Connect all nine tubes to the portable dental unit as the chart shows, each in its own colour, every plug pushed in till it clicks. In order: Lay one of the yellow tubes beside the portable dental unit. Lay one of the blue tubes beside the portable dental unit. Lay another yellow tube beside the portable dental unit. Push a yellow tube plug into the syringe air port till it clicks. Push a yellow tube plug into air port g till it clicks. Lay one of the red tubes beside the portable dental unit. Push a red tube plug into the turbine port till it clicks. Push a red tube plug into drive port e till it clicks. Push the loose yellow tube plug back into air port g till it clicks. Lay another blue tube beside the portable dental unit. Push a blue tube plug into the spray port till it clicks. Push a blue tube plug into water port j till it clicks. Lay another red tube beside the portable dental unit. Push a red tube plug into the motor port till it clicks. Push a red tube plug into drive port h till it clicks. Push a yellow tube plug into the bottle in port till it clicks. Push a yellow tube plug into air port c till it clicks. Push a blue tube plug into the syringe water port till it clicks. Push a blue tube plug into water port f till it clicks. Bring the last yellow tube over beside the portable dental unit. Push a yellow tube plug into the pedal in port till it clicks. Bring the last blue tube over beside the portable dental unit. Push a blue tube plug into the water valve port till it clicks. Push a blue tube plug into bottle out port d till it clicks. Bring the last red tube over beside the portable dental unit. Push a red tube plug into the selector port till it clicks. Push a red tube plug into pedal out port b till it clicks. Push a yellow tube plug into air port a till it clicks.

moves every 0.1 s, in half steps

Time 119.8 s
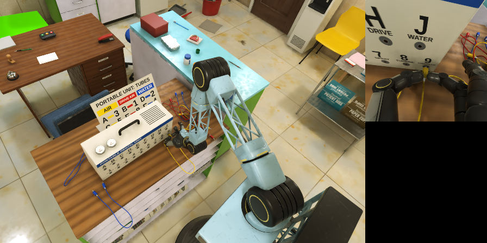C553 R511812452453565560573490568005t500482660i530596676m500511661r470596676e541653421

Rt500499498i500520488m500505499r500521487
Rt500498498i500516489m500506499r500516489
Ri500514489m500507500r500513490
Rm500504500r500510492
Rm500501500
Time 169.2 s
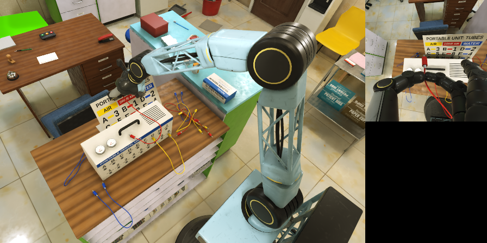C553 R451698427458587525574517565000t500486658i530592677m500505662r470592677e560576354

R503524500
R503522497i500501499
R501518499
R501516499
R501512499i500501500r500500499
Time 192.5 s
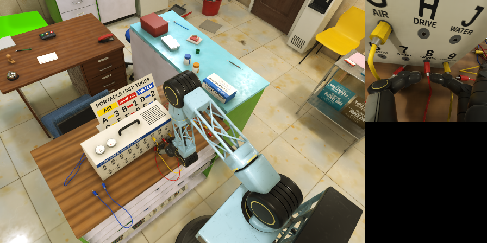C553 R502816441457561567576485563019t500477657i530624658m500519659r470624657e514661406

R499500501
R507502493t500499500m500504502
R512504487i500502498m500502501
R510504490t500501500m500501500
Rt500502500i500501499m500495498r500499501
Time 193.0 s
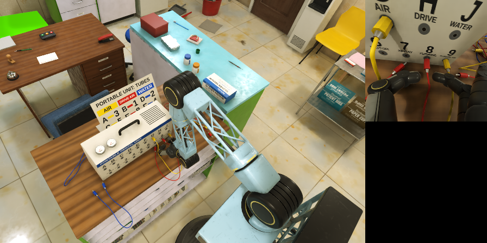C553 R504817440457561567576484563023t500477657i530623659m500523662r470625657e514662407

Rt500505499i500498501m500490495r500495504
Rt500508497i500495504m500485492r500493506
Rt500512494i500494505m500480489r500492506
Rt500513493i500495504m500482489r500492506
R496500504t500511495i500496503m500486493r500492506
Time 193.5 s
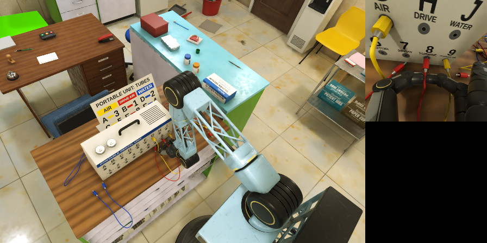C553 R504817440457561567576485563000t500487653i530614666m500507653r470615664e514662407

R492498509t500497503i500510491m500502504r500508494
R489496512t500502501i500508494m500493500r500504497
R488494516t500507498i500503498m500485494r500497502
R483494520t500509497i500492506m500483491
R483496523t500509498i500492506m500483491r500492505
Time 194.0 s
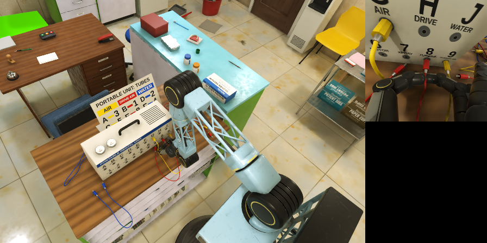C553 R503816441457561566576484563000t500488651i530615665m500505654r470613666e515661406

R481496526i500492506m500484492r500492505
R478498529i500492505r500492505
Ri500493505r500492505
Rr500492505
Ri500496502r500491504
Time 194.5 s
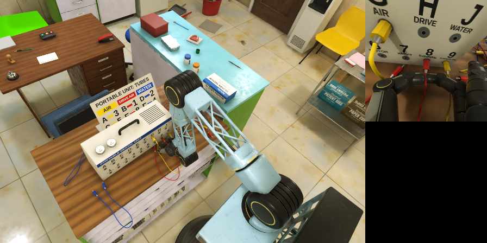C553 R502816442457561567576485563000t500489651i530606672m500506655r470601673e515661407

Ri500501499r500492504
Ri500502499
R485500522i500498501
Ri500497501
R488502521i500499500
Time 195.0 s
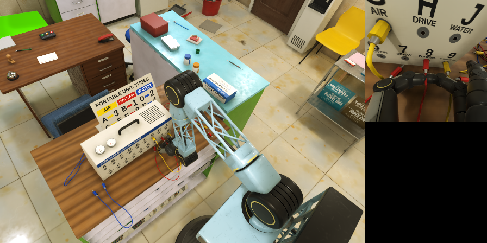C553 R502817443457561567576485563000t500489652i530603673m500506655r470594676e515661407

Ri500498501m500483491
Ri500495502
R488500516
Ri500496502
Ri500496502
Rr500501500
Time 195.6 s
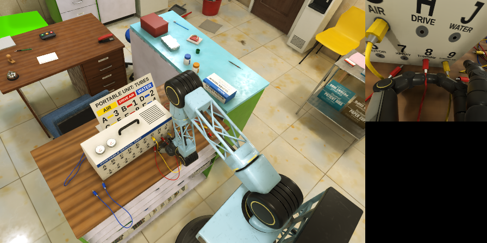C553 R502817443457561567576485563000t500489652i530597676m500506655r470594676e515662407

R492500509t500503501i500505497m500491496r500508496
R499500501t500494504i500517490m500505502r500518490
R504498496t500488506i500523485m500516505r500522486e496500496
R508492491t500486506i500519487m500518504e493492493
R511468486t500490503i500513491m500514503r500514489
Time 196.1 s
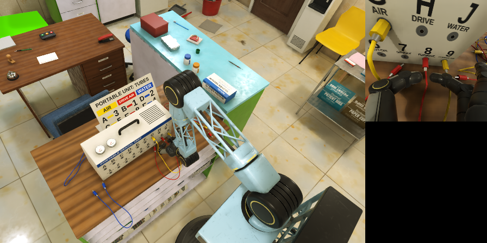C553 R503815441457561567576485563019t500478658i530619662m500520660r470617663e515661407

R511442486t500495501i500507494m500506501r500509493
R508420489i500504496m500501500r500506495
R504406490i500502498m500499500
R503398491e523394461
R500400492500502500500e520394453
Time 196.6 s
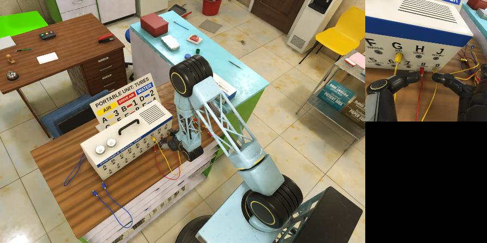C553 R505791438457561567576484563025t500475658i530625657m500523660r470624657e519639400

R487416485499512499500t500501500
R473438479497522497500
R463468475497530497500
R457490473497536497500
R457500473499538499500
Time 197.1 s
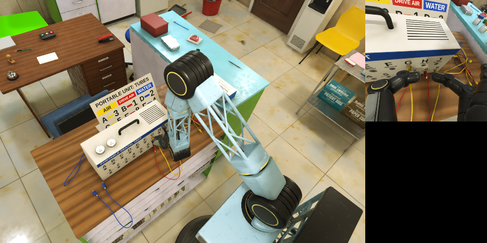C553 R498780432475563573589485543024t500475658i530624657m500522660r470624657e515622383

R456502471501538499500
R456504471504536499500
R457512473504534499500
R470538479504526499500e443546461
R483564486504516499500
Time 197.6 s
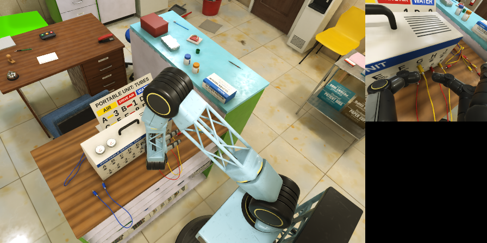C553 R488786425497561579597484516023t500476658i530624657m500522660r470624657e501627369

R491576495503508500500
R497578500
R503578500
R501574499
R500564497
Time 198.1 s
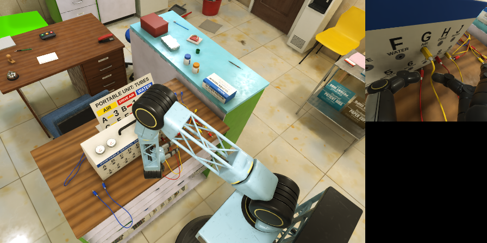C553 R488806425499561580598484513024t500476658i530624657m500522660r470624657e491648372

R500548500
R501526501
R500512500
hold
hold
hold
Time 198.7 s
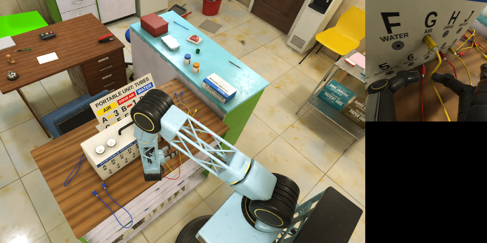C553 R487812425499561580598484513023t500476658i530624657m500522660r470624657e489655373

R500508506503494500500
R499516513504488501500
R497526517507484501500
R498528520510482501500
R496530516507486501500
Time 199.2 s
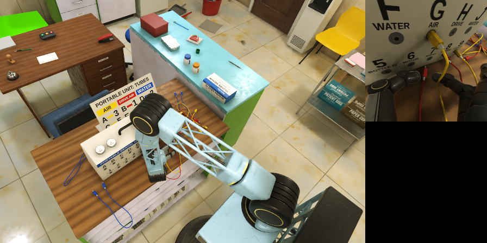C553 R487817428490556582596484523023t500476658i530624657m500522660r470624657e488663375

R497528511507490501500
R500526506504494501500
R501524501
R500514500
Rt500502501m500496500
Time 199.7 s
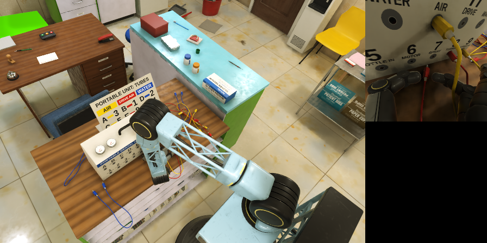C553 R486822430485554583595485527023t500476657i530624657m500522660r470624657e487670376

Rt500504501m500495500
Rm500495500
Rt500504501m500495500
Rt500504500m500495500
Rt500504500m500495500
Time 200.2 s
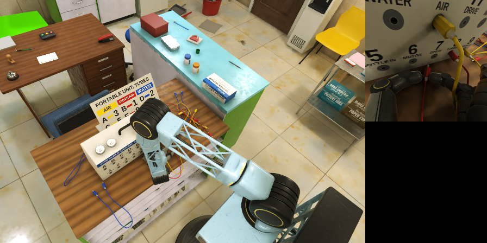C553 R486822430484554582595486527013t500479658i530624657m500516660r470625657e487670376

R506510503t500505500m500500499
Rm500501500
Rt500505499
Rt500506499
hold
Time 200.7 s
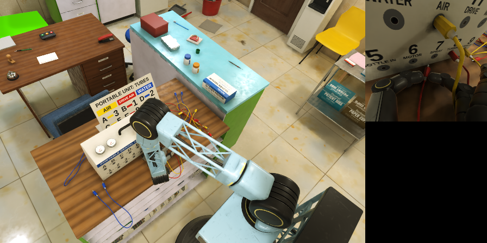C553 R486822430484554582595486527009t500482658i530624657m500515660r470625657e487670376

hold
Rt500503498i500499501m500494497r500499501
Rt500508495i500495504m500485492r500495505
Rt500513492i500493506m500477486r500493506
Rt500515491i500492506m500476485r500493506
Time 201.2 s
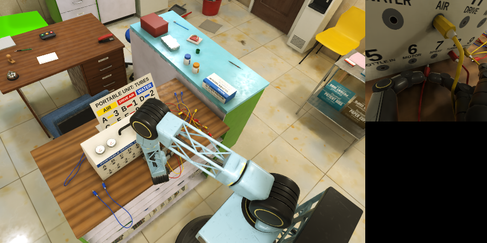C553 R486822430485554583595485527008t500484658i530621660m500515660r470623659e487670376

Ri500492506r500493506
Rt500516490i500492506m500476484r500492506
Ri500492505
Ri500492505m500475484r500492506
Ri500492505r500492506
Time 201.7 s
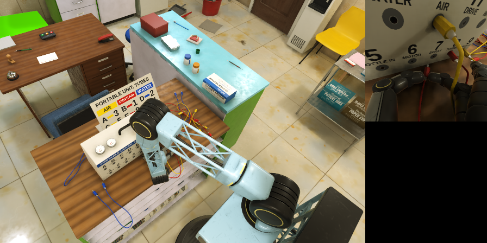C553 R486822430486554583595484527007t500484658i530608669m500514661r470619661e487670376

R504498501501498499500i500492505
R506478500i500492504r500492506
R506448497t500516490i500491504r500492506e503452486
R507420493t500515491i500493503m500476484r500492505
R505404491t500512493i500495503m500480487r500492505
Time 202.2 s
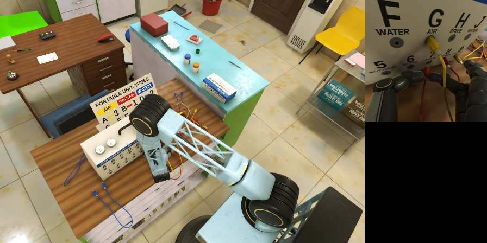C553 R487811429485554583595484528007t500484658i530596675m500515661r470610669e488660374

R507402493t500511494m500482489r500492505
R508402491t500512493i500499501m500479487r500492505
R507400490t500514492m500477486r500494503
R498412479499494499500t500516491m500475483r500497501
R481434457494482500500t500514492m500478484r500499500
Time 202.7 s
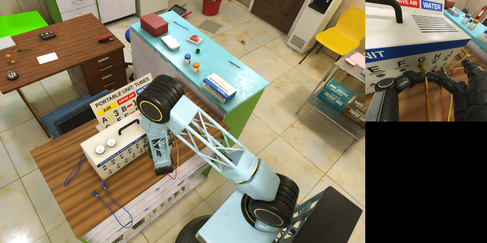C553 R489787427484555582594483530000t500488658i530594677m500508661r470599675e497634369

R468452436493472502500t500516490m500477482r500497501
R460468423492466503500t500517489m500474480r500496502e512458476
R455484420493464504500m500472479
R446498426494464506500t500516488
R448522444496470504500r500499500
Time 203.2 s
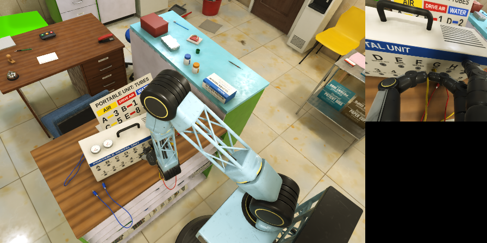C553 R481784410461560570582488556000t500492659i530595676m500514664r470595676e499628366

R451552473499482504500t500515488i500499500m500468478
R450562497
R451548514497492503500i500491504
R455528521i500492505
R461518521i500492505
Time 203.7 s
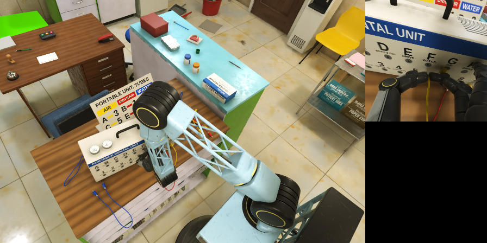C553 R475793408459557571580486558000t500494658i530614665m500514662r470595676e492640367

R466516518i500492505
Ri500492505
R489506514i500492506
Ri500492506m500470480
hold
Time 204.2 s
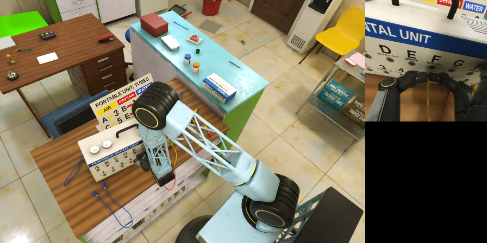C553 R472794409458557570580487558000t500492658i530623658m500512662r470595676e492640367

hold
Ri500492506
R492506511
Rt500515490i500491507
hold
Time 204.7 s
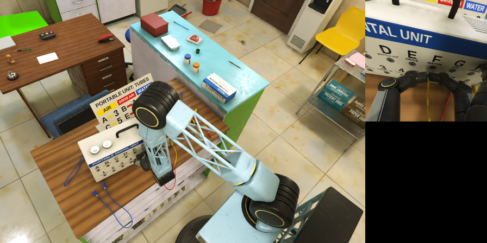C553 R471794409457557570580488559000t500492658i530624656m500512662r470595676e492640368

hold
hold
hold
hold
hold
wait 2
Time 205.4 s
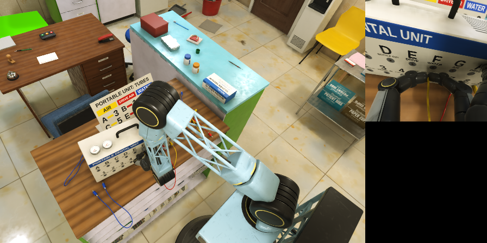C553 R471794410457558570580488559000t500492658i530624656m500512662r470595676e492640368

hold
hold
hold
hold
hold
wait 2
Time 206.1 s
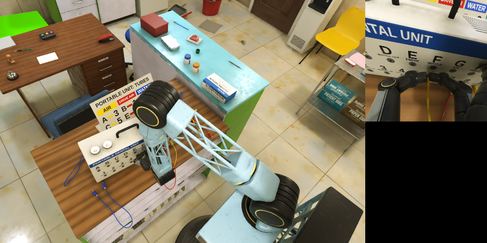C553 R471794410457558569579488560000t500492658i530624656m500512662r470595676e493640368

R497504503
R500504497
R504504493494492500500
R505504489e504498504
R505504489i500492506
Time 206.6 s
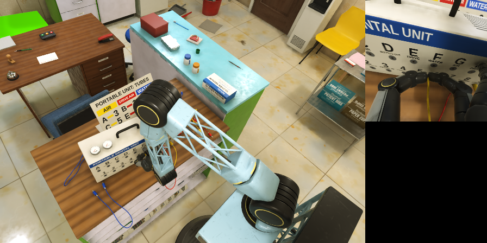C553 R472795408455559567578489562000t500492658i530619661m500512662r470595676e493640368

R507502487i500492506
R511500486496500499500t500513491i500492505m500472482r500499500
R514498480494502497500t500510494i500492505m500477487r500497501
R519496471493508496500t500507496i500492505m500482491
R522494466491512495500r500499501
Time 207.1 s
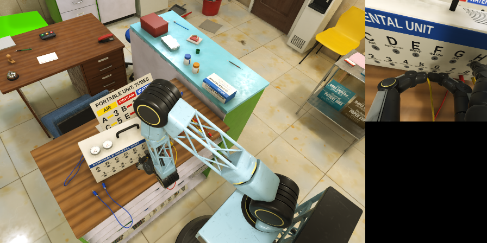C553 R476795403458562566579490561000t500492658i530607669m500511662r470593677e493638367

R521494464493512493500t500508495i500495503m500482490r500501500
R518496470494510494500t500510494i500495503m500480488
R511498483497506497500t500511493m500477486r500501499
R504500493499504499500i500496503m500479486
Rt500507496i500495503m500484491r500499500
